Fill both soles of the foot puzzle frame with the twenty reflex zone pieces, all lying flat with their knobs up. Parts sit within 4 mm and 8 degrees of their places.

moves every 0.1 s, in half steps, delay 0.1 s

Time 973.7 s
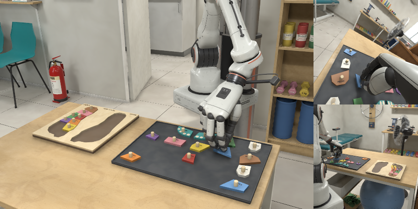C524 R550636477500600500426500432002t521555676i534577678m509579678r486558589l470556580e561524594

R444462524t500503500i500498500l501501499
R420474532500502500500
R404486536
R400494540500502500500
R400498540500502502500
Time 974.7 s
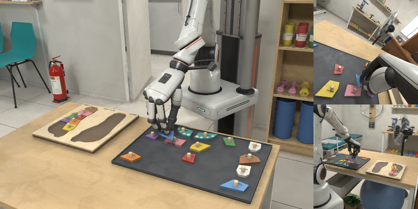C524 R504629495500600500425500434002t521555677i534577678m509579678r486558588l470557579e551519609

R398498542
R398498542500504502500
R398498542
R400496540
R398496542
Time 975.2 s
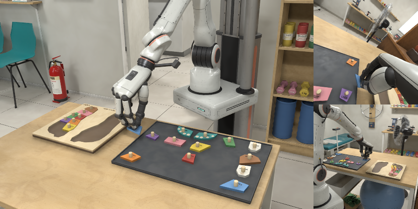C524 R476629505501600500424501435002t521555677i534577678m509579678r486558588l470557579e546519610

R400498542500502502500
R400498542500504502500
R400496540
R400498540
R398498542500502504500
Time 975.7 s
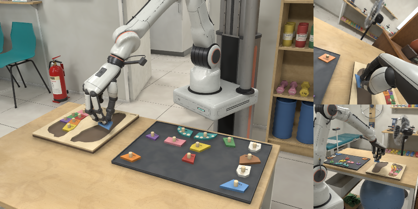C524 R448629516501600500423501436002t521555677i534577678m509579678r486558588l470557579e537521609

R400498542498504504500
R400496542
R400498542500502502500
R402498540500502502500
R410502536
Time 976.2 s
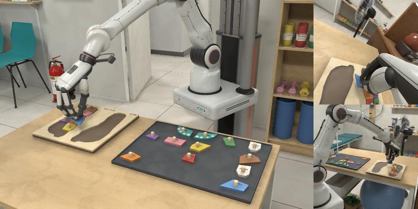C524 R420629527501600500422501438002t521555677i534577678m509579678r486558588l470557579e523526607

R422506534500504502500
R438516526
R454522520
R474526512
R492520504
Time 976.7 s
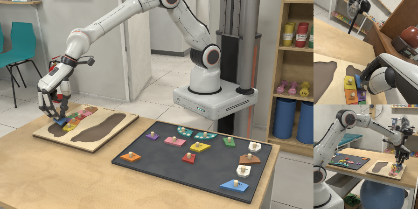C524 R402633534501600500421501439002t521555677i534577678m509579678r486558588l470557579e511533605

R500510502t499503499i499498499m500499500
R502502502
hold
hold
hold
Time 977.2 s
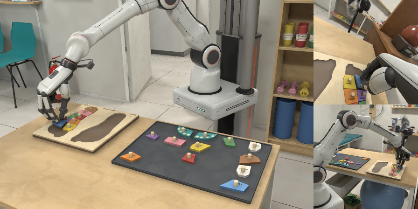C524 R402636534500600500421500439002t520555677i534577678m509579678r486558588l470557579e510534605

hold
R502498500
hold
R502498500
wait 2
R504500500502504502500
R504502500504508504500
R504506500504506504500
R502512500t501502500i500499500
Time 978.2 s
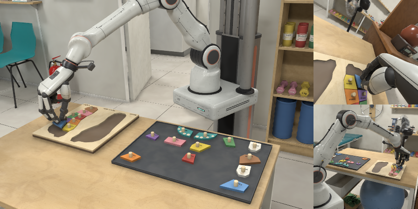C524 R402636534499600502419500442002t520555677i534577678m509579678r486558588l470557579e511534604

R502512506500502500500t500501500m500499500
R504506510500504500500t500499500i500501500m500501500
R502500508500504500500t500499500m500502500
Rt500498500i500502500m500503500
R500498502t500497500i500503500m500503500
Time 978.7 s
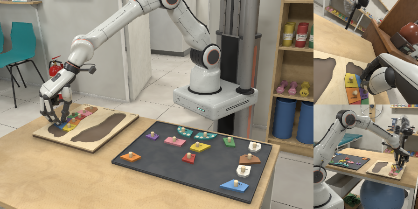C524 R403639535498600502417500444004t520554677i534578678m509580678r486558588l470557579e511534604

Rt500495500i500505500m500504500
Rt500495500m500502500
Rt500497500i500502500
R502492502
R502482502
